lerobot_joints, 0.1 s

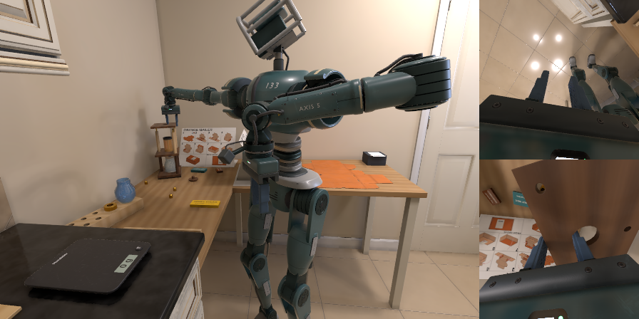R joints 89 101 -78 41 -107 91 -126, 122 -843 334, -7 -18 -98, 90 -43 1, 44. L joints 108 66 -115 123 92 -80 36, 371 272 271, -1 0 -100, -35 -94 0, 37. Torso joints 502. Base. Camera 727 672 536, -58 -77 -28, -79 61 -3
{"right_j1.pos": 89.4, "right_j2.pos": 101.4, "right_j3.pos": -78.0, "right_j4.pos": 41.4, "right_j5.pos": -107.2, "right_j6.pos": 90.6, "right_j7.pos": -125.9, "right_grip.pos": 40, "left_j1.pos": 108.0, "left_j2.pos": 65.7, "left_j3.pos": -114.6, "left_j4.pos": 123.2, "left_j5.pos": 92.0, "left_j6.pos": -79.7, "left_j7.pos": 35.6, "left_grip.pos": 34, "t1.pos": 502.3, "forward.pos": 0.0, "left.pos": 0.0, "turn_left.pos": 0.0}

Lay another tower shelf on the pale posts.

{"right_j1.pos": 89.2, "right_j2.pos": 100.5, "right_j3.pos": -77.6, "right_j4.pos": 39.2, "right_j5.pos": -107.5, "right_j6.pos": 89.9, "right_j7.pos": -127.2, "right_grip.pos": 31, "left_j1.pos": 108.0, "left_j2.pos": 65.7, "left_j3.pos": -114.6, "left_j4.pos": 123.2, "left_j5.pos": 92.0, "left_j6.pos": -79.7, "left_j7.pos": 35.5, "left_grip.pos": 34, "t1.pos": 502.4, "forward.pos": 0.1, "left.pos": 0.2, "turn_left.pos": 0.0}
